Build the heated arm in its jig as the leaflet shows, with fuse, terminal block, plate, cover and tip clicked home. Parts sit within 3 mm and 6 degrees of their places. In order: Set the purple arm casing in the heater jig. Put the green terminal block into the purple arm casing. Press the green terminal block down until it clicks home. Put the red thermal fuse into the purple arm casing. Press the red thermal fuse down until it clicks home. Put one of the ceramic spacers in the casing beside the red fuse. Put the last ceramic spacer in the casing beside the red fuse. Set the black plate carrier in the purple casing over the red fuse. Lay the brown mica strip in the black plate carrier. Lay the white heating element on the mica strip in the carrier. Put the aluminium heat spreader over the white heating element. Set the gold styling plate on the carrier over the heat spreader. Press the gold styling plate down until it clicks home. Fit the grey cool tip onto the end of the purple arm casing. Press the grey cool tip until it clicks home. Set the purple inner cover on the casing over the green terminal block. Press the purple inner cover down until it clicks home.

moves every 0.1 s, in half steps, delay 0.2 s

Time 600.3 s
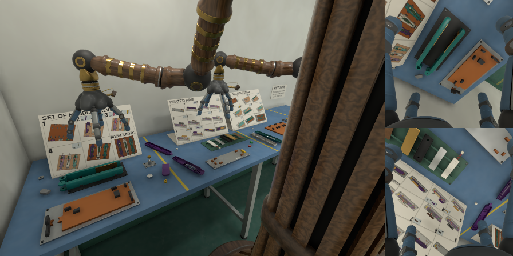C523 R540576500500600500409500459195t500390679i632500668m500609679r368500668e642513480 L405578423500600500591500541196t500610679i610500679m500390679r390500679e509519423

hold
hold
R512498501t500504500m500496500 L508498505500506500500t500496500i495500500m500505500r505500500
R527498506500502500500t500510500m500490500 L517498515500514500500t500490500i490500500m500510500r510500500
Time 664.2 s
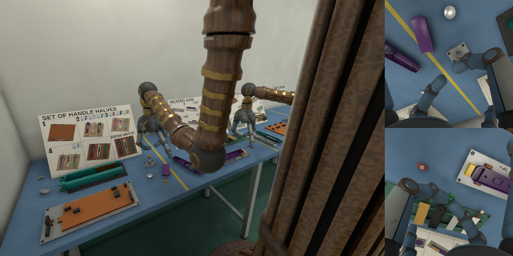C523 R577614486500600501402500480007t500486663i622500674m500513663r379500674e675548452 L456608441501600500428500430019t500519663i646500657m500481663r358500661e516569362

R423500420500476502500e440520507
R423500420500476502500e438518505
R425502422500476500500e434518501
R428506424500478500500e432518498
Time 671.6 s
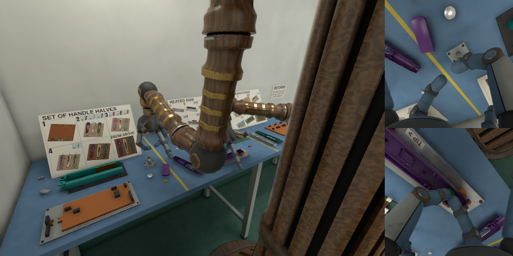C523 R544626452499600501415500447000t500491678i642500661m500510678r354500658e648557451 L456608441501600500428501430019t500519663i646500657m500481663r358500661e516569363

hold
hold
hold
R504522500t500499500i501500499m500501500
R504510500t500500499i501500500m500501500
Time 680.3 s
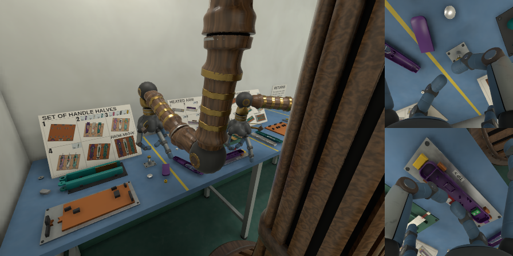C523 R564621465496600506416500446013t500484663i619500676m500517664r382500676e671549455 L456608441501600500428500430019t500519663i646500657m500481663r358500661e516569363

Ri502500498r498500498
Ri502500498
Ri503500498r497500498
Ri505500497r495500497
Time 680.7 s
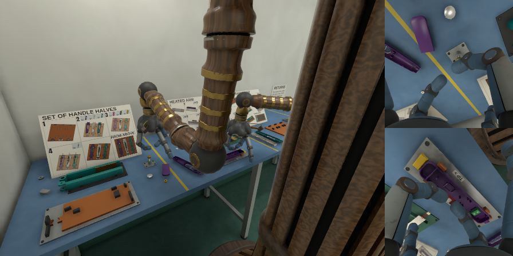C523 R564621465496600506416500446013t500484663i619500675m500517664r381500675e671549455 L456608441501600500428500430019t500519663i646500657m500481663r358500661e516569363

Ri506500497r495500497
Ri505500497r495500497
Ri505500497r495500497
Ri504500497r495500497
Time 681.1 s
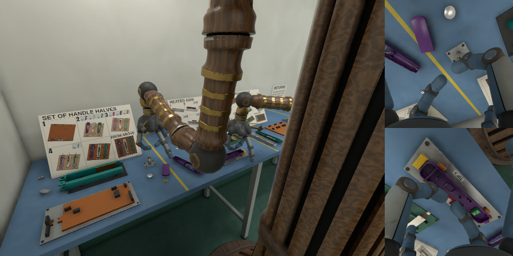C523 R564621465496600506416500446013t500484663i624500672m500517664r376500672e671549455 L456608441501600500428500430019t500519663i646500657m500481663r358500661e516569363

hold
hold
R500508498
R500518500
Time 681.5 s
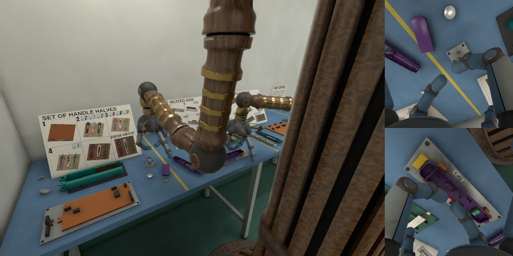C523 R564621465496600506416500446013t500484663i628500669m500517664r372500669e671549455 L456608441501600500428500430019t500519663i646500657m500481663r358500661e516569363

R500528500
R502534498
R502528498500500500500
R502516498
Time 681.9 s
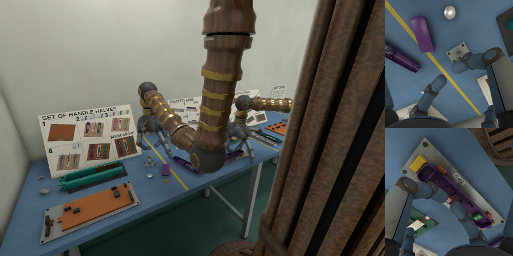C523 R564627465496600506416500446013t500484663i628500669m500517664r371500669e671549454 L456608441501600500428500430019t500519663i646500657m500481663r358500661e516569363

R500510498e495506492
R500508498
hold
hold
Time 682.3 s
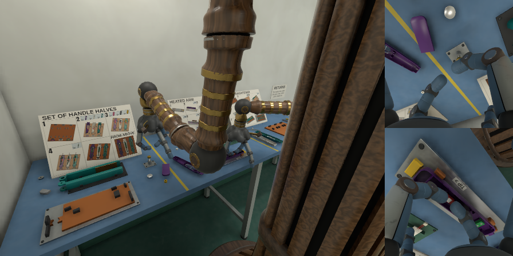C523 R564630465496600506416500446013t500484663i628500669m500517664r371500669e670550453 L456608441501600500428500430019t500519663i646500657m500481663r358500661e516569363

hold
Rt500505496i504500497m500492494r497500498
Rt500502499i501500499m500497498r499500499
Rt500499500i499500501m500501500r501500500
Rt500498500
Rt500497500m500503500r501500501
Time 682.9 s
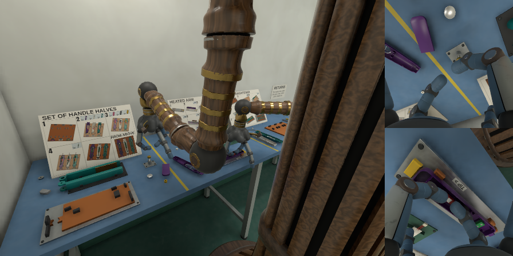C523 R564630465496600506416500446013t500484663i630500668m500517663r370500668e670550453 L456608441501600500428500430019t500519663i646500657m500481663r358500661e516569363

Rt500495500i506500497m500505500r494500497
Ri509500495r489500494
Rt500496500i510500494m500504500r491500495
Ri509500493r492500494
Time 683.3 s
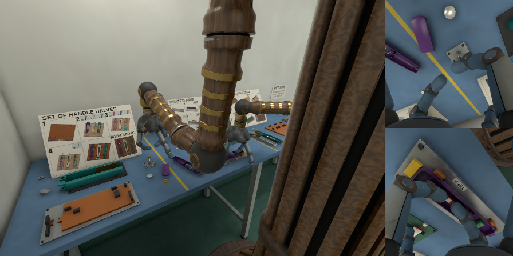C523 R564630465496600506416500446020t500480663i632500668m500520663r368500667e670550453 L456608441501600500428500430019t500519663i646500657m500481663r358500661e516569363

R500494498498500498500i508500493r493500494
R500486500i506500495m499502500r494500495
R500478500496500496500m499500500
R500472498494500495500t500501500i502500499m500499500r498500498
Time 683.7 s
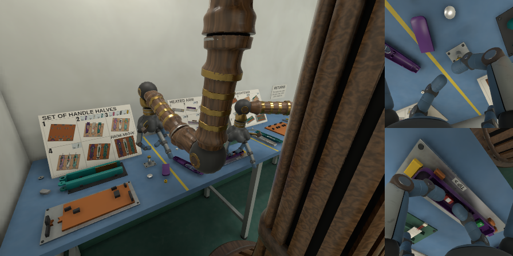C523 R564629465497600505416500446026t500477663i644500659m500523663r356500659e670550453 L456608441501600500428500430019t500519663i646500657m500481663r358500661e516569363

R500474498494500496500
R500482500496500498500
hold
R502496498
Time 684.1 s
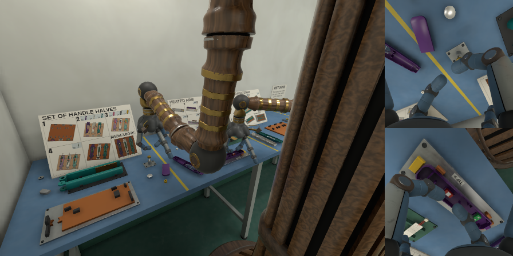C523 R564624465499600501416500446024t500478663i646500658m500522663r355500657e668550455 L456608441501600500428500430019t500519663i646500657m500481663r358500661e516569363

R502498498
hold
hold
hold
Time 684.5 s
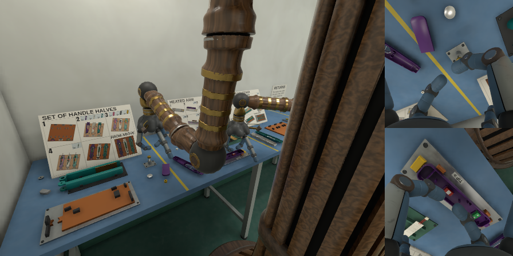C523 R564623465500600500416500446024t500478663i646500658m500522663r354500657e668550455 L456608441501600500428500430019t500519663i646500657m500481663r358500661e516569363

Rt500512508m500490500
hold
Rt500512507m500490500
Rt500510503m500490500
Rm500490500
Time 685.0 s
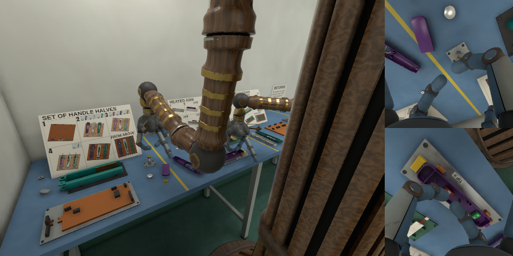C523 R564623465500600500416500446001t500491672i646500658m500512663r354500657e668550455 L456608441501600500428500430019t500519663i646500657m500481663r358500661e516569363

Rt500503501m500490499
Rt500501501m500489499
Rm500489499
Rm500492500
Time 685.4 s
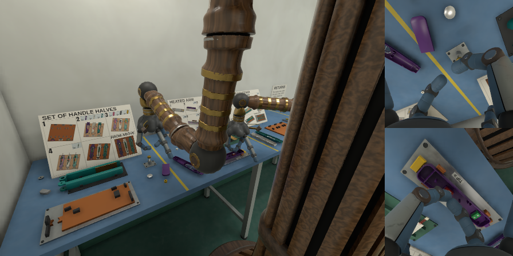C523 R564623465500600500416500446000t500491677i646500658m500505668r354500657e668550455 L456608441501600500428500430019t500519663i646500657m500481663r358500661e516569363

Rm500496501
Rt500502499m500499503
Rt500500501m500500504
Rm500502504
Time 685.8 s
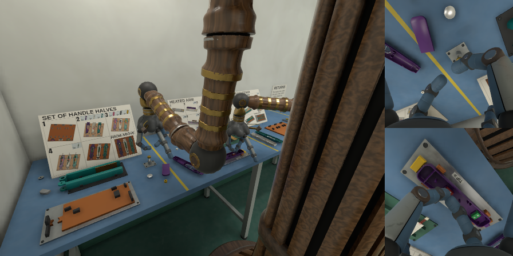C523 R564623465500600500416500446000t500489679i646500658m500504672r354500657e668550455 L456608441501600500428500430019t500519663i646500657m500481663r358500661e516569363

Rm500504505
Rm500506505
hold
hold
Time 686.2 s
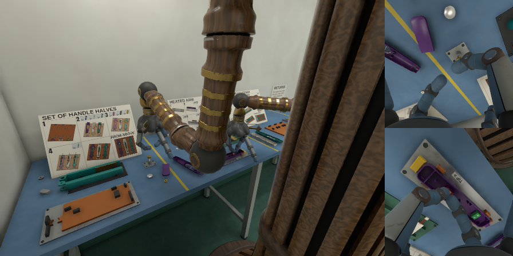C523 R564623465500600500416500446000t500489680i646500658m500508677r354500657e668550455 L456608441501600500428500430019t500519663i646500657m500481663r358500661e516569363

R502502500
R502504500
R500504498
R500504498
R500508498
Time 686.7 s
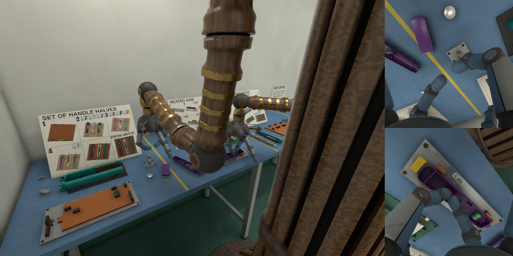C523 R564624466500600500416500446000t500490679i646500658m500509679r354500657e668550455 L456608441501600500428500430019t500519663i646500657m500481663r358500661e516569363

R500510498
R500512498
R502514500m500502501
R502520500m500503502
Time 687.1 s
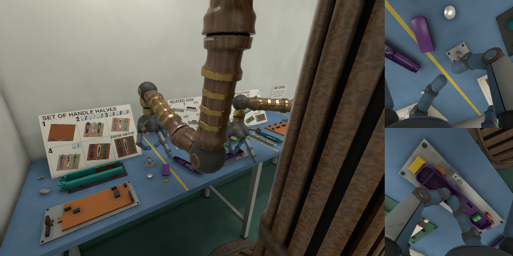C523 R564625465500600500416500446000t500490679i646500658m500508678r354500657e668550455 L456608441501600500428500430019t500519663i646500657m500481663r358500661e516569363

R502524500t500501499m499506504
R502530500m499507505
R504534500
Rt500503499
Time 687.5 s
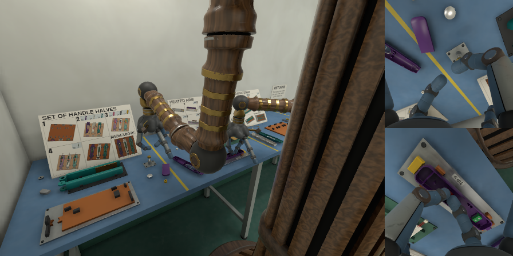C523 R564626465499600501416500446000t500490679i646500658m500507677r354500657e668550455 L456608441501600500428501430019t500519663i646500657m500481663r358500661e516569363

hold
hold
hold
hold
R504526500t500486498i498500502m500483477r501500502e495508490
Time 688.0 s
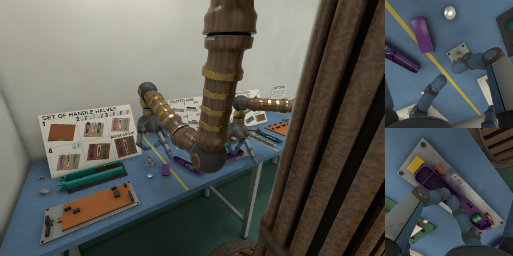C523 R564626465499600501416500446000t500490679i646500658m500507677r354500657e668550455 L456608441501600500428501430019t500519663i646500657m500481663r358500661e516569363

R504514500t500486492i494500505m500472464r504500503e495506490
R502490500t500494489i493500506m500467455r508500506
R502458498t500502492i492500506m500499479r508500506
R502442496t500503496i492500506m500516502r508500506
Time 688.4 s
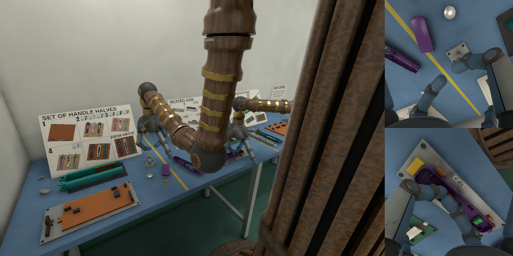C523 R564626466500600500416500446000t500479671i641500662m500482646r359500661e668551454 L456608442501600500428500430019t500519663i646500657m500481663r358500661e516569363

R502444498t500478504i507500494m500541526r493500495
R500460498t500481500
R500478498t500494494
R500490500t500510493
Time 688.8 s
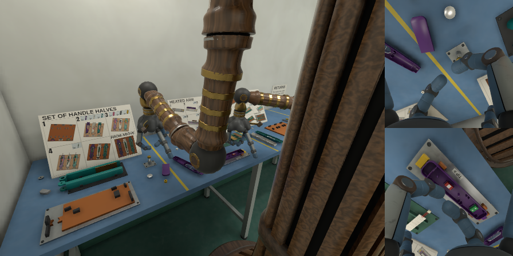C523 R564615465499600501416500446026t500466670i642500661m500512658r357500660e668549456 L456608441501600500428500430019t500519663i646500657m500481663r358500661e516569363

Rt500511496
Rt500507499
Rt500502498m500497498
Rt500507495i496500504m500488492r504500504 B499500500
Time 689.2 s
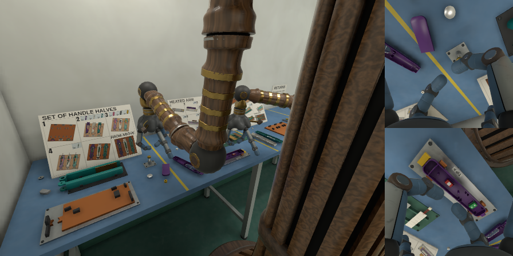C523 R564614466500600500416500446024t500477663i645500658m500520663r354500658e668549456 L456608441501600500428500430019t500519663i646500657m500481663r358500661e516569363

Rt500502500i501500499m500501500r500500499 B491499500
Ri501500499r499500499 B477497500
Rt500498503 B462494499
B451493499
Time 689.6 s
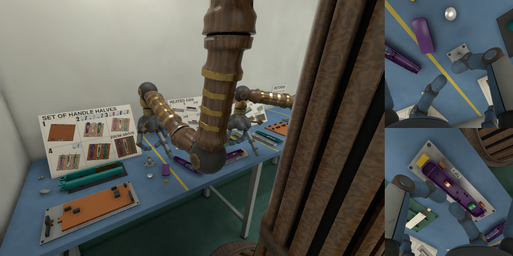C523 R566615463500600500416500446018t500480662i645500658m500518661r356500659e671549452 L457609439501600499428500430019t500519663i646500657m500481663r358500661e518569358

B446492499
R502498498500500500500 B449493499
B458494500
B471496500
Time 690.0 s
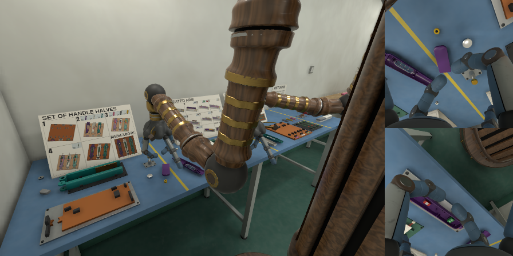C523 R580613442500600501416500446022t500479663i646500658m500520662r354500657e683549433 L471607418500600500428500431019t500519663i646500657m500481663r358500661e530569339

B487498500
hold
hold
hold
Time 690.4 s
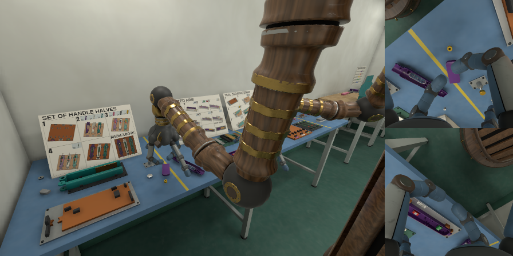C523 R583614436500600500416500446022t500479663i646500658m500520662r354500657e687549426 L475608412500600500428500431019t500519663i646500657m500481663r358500661e535569334

hold
hold
R504498494
hold
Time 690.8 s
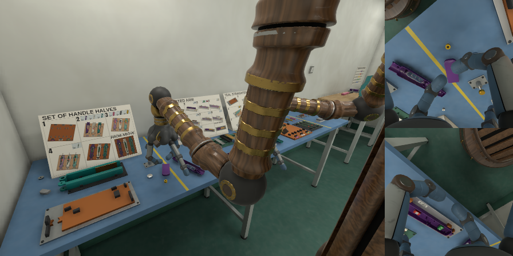C523 R583614436500600500416500446022t500479663i646500658m500520662r354500657e687549427 L474608412501600500428500431019t500519663i646500657m500481663r358500661e534569333

hold
hold
hold
Rt500493506i497500503m500508506r504500503
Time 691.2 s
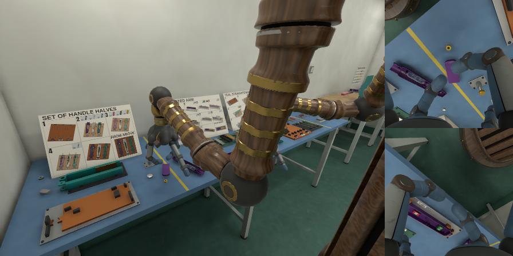C523 R583614436500600500416500446022t500479663i646500658m500520662r354500657e687549426 L474608412501600500428500431019t500519663i646500657m500481663r358500661e535569333

Rt500468517i487500510m500532517r514500510
Rt500443519i474500517m500559520r526500517
Rt500428509i469500517m500574510r530500517
Rt500443499i477500512m500558500r523500512
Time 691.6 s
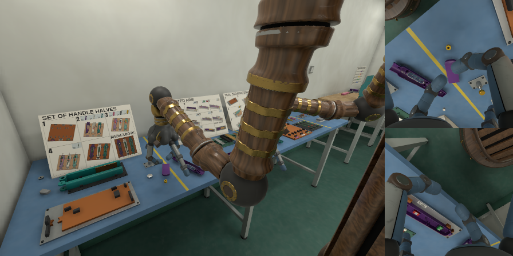C523 R583614436500600500416500446083t500447680i633500668m500550680r367500667e687549426 L474608412501600500428500431019t500519663i646500657m500481663r358500661e534569333

Rm500534495
Ri495500502
hold
hold
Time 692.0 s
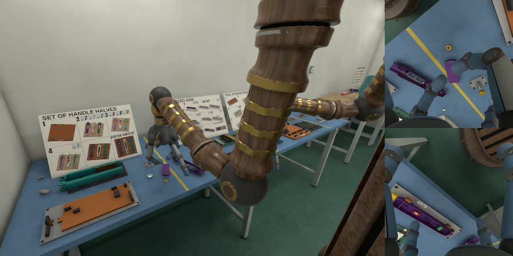C523 R583614436500600500416500446195t500391679i611500679m500609680r389500679e687549426 L474608412501600500428500431019t500519663i646500657m500481663r358500661e534569333

hold
R502488498t500504500i498500500m500499500r502500500 L502488498
R502478498t500510500i493500500m500493500r508500500 L500478498500500502500
R500476498t500512500i489500500m500488500r512500500 L496470502e553494560
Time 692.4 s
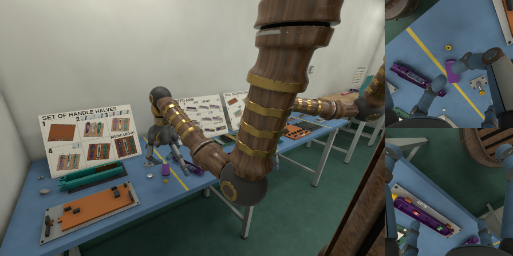C523 R583612436500600500416500447195t500393679i608500679m500609679r392500679e687549427 L474606412501600500428500431019t500519663i646500657m500481663r358500661e535569334

R500476498t500509500i489500500r511500500 L502476500e588486591
R502476500t500506499i489500499m500490499r511500499 L508482497e590480591
R502476500t500505500i490500500m500490500r511500500 L508480495e569478579
R500474498t500505500i489500500m500490500r511500500 L504476496e550476566
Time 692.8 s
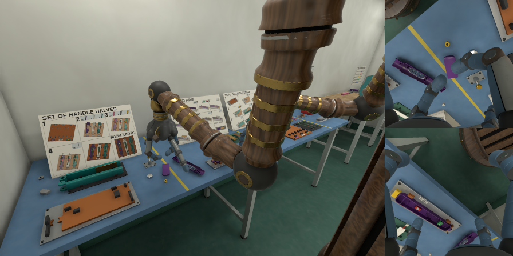C523 R583607436500600500416500446169t500405679i593500679m500594679r407500679e686549427 L474601413500600501428501431019t500519663i646500657m500481663r358500661e549566349

R500472496t500506500i488500500m500489500r512500500 L502474496e541474565
R500458496t500507500i489500500m500489500r511500500e494482531 L500460496e545462585
R500442498t500508500i489500500m500489500r511500500e495464557 L500444498e546450601
R500436500t500508500i488500500m500489500r512500500e493454567 L500438500e540444601
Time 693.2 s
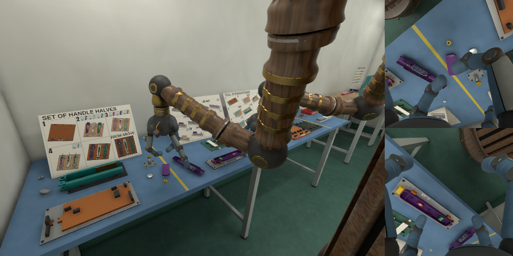C523 R583601436500600500415500447151t500412679i581500679m500583679r419500679e686547430 L474595412500600501428501431019t500519663i646500657m500481663r358500661e560560365

R500428500t500509500i488500500m500489500r512500500e492444575 L500428500e534434604
R500414498t500509500i488500500m500489500r512500500e489430587 L500414498e529424610
R500410498t500509500i488500500m500488500r512500500e487418591 L500406498e521416609
R500416502t500509500i488500500m500488500r512500500e489412585 L500404498e514410601
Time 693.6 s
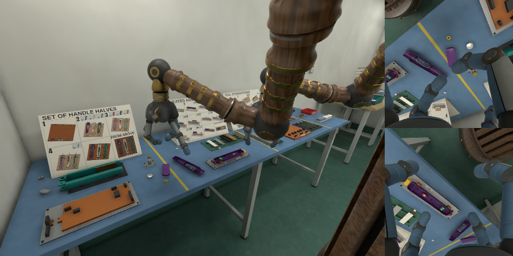C523 R583582436500600501415500447124t500425679i565500679m500568679r435500679e685535447 L475577412500600501428501431019t500519663i646500657m500481663r358500661e569546387

R506428520498504500500t500511500i488500500m500488500r512500500e500406576 L499412508e512400595
R516444547498508500500t500512500i487500500m500487500r512500500e520418553 L494428529e509398590
R524458572498512500500t500512500i487500500m500487500r513500500e537416539 L490446553e509394582
R527474590498516500500t500512500i487500500m500487500r513500500e546428524 L486462577e508382578
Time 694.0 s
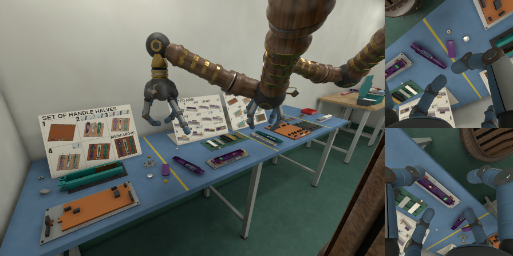C523 R585569442500600501414500449099t500436679i553500679m500555679r448500679e685516463 L474561415500600501428501431019t500519663i646500657m500481663r358500661e572525408

R530484598500518500500t500512500i487500500m500487500r513500500 L483476594e508376570
R530492598500518500500t500512500i487500500m500487500r513500500 L482488602e499390556
R530496600500516500500t500512500i487500500m500486500r513500500 L480494604e485430535
R532498600502516500500t500512500i487500499m500486499r513500499 L480498604e476464522
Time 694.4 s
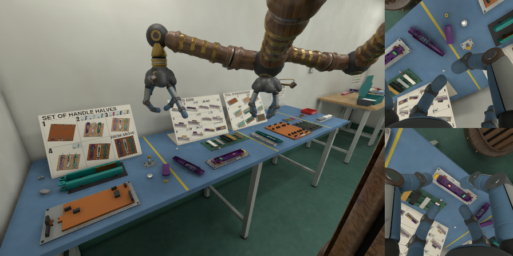C523 R592565463500600499408500461068t500452679i537500679m500539680r463500679e695504465 L471556435501600500428500431019t500519663i646500657m500481663r358500661e573500423

R530498600502518500500t500512500i488500499m500486499r512500499 L482500596e471478516
R530498600502518500500t500512500i494500500m500493500r506500500 L487498581
R532498602502518500500t500513500i496500500m500494500r504500500 L489498561
R532498600502518500500t500508499i497500498m500496498r503500498 L493500541
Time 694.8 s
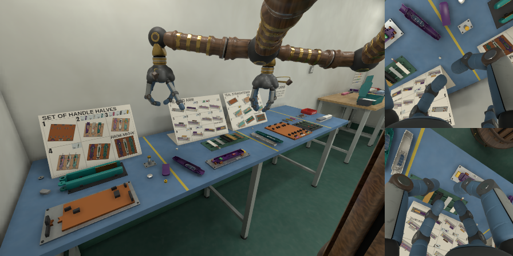C523 R599565486500600499404499473037t500467679i523500679m500524679r477500679e701501464 L467555456500600499428499431019t500519663i646500657m500481663r358500661e567493427

R532498600502518500500t500512493i479500489m500478489r521500489 L496500522
R530498598502518500500t500503500i499500500m500499500r501500500 L499500508
R530498600502518500500t500506497i493500496m500493496r507500496e487482515
R530498600504516500500t500514492i482501488m500482487r517501488e482478520
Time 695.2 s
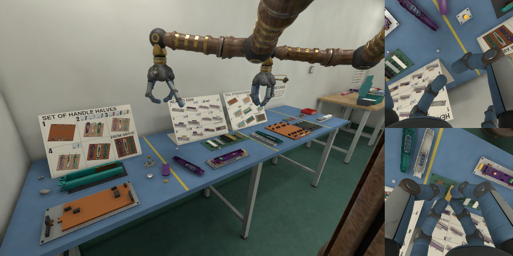C523 R606565509499600499401499487012t500480675i512499674m500512674r488499674e701498465 L467555463500600499428499431019t500519663i646500657m500481663r358500661e565493428

R530498600504516500500t500499502i506500503m500507503r493501503e476482520
R530498600502518498500t500500501i498501500m500498499r502501500e468482523
R530498600502518500500t500498501i500501500m500499500r500501500e464480525
R528496600504518500500t500496503i508501504m500507504r493500504e460484523
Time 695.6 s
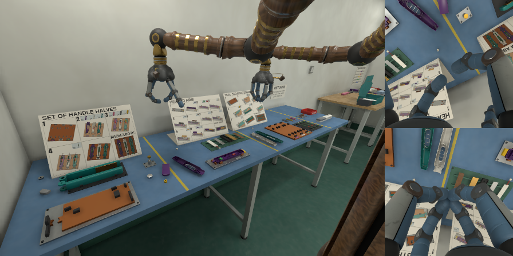C523 R614565532500600498400500500012t500483676i513499675m500514675r486500675e697494469 L467555463500600500428500431019t500519663i646500657m500481663r358500661e565493428

R530496600504518500500e450496522
R530498596504516498500
R525500586504516498500
R520496569504512500500
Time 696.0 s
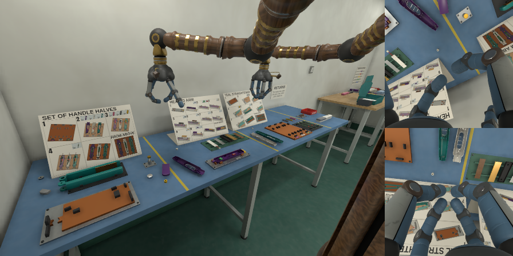C523 R621565555500600499401500513022t500479679i520500678m500520679r480500678e688491474 L467555463500600500428500431019t500519663i646500657m500481663r358500661e565493428

R514498551504510500500
R511498539504508498500
R508496527502504498500
R501496512502502500500
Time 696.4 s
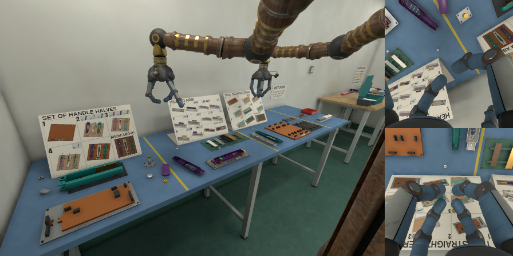C523 R625565568500600499402500521023t500478679i521500679m500521679r479500679e679488478 L467555463500600500428500431019t500519663i646500657m500481663r358500661e565493428

R498498500
hold
hold
hold
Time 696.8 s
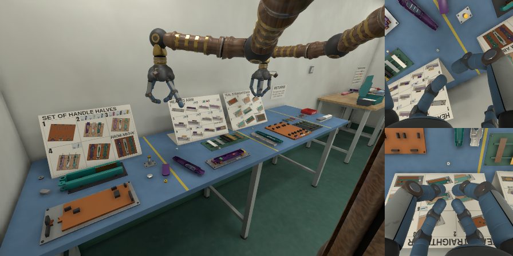C523 R626565570500600500402500522023t500478679i521500679m500521679r479500679e677487478 L467555463500600500428500431019t500519663i646500657m500481663r358500661e565493428

hold
R496496494
hold
hold
hold
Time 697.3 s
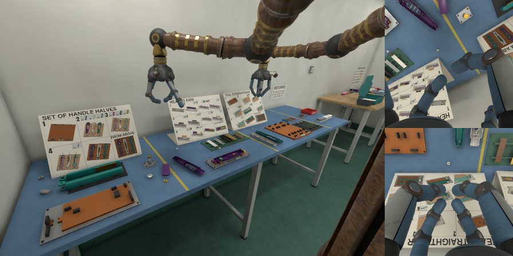C523 R625565570500600500402500522023t500478679i521500679m500521679r479500679e677487478 L467555463500600500428500431019t500519663i646500657m500481663r358500661e565493428

L500500496
R500504496e484502505 L500506496e494502502
R500516496e484514505 L498518496e494514502
R498526496e484528505 L498528498e494528502
R498536496e484538505 L498536498e494538502
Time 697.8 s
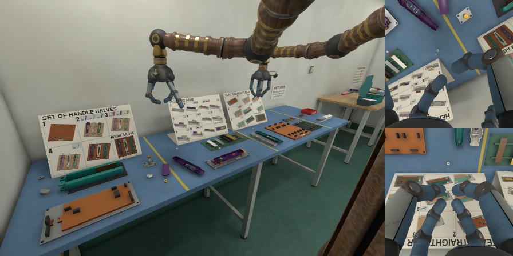C523 R626567570500600500402500522023t500478679i521500679m500521679r479500679e677489478 L467557462500600500428500431019t500519663i646500657m500481663r358500661e565494428

R500542496e484544503 L500544498e494544500
R500548496e482544503 L500548496e494546498
R500542496e484540503 L500544496e494544500
R500538494e484542503 L500542496e494544500
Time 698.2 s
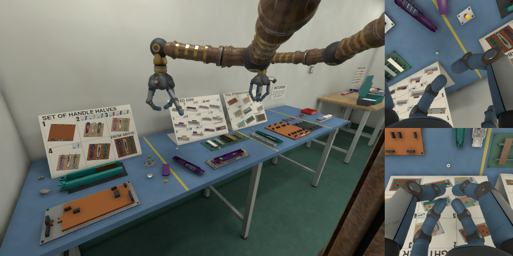C523 R625577570500600500402500522023t500478679i521500679m500521679r479500679e677498478 L467567463500600500428500431019t500519663i646500657m500481663r358500661e565503428

R500534496e484540503 L498538496e494540500
R500536496e484538503 L498538496e494538502
R500534496e484538505 L500536496e494538502
R498538496e484540503 L500538498e494540500
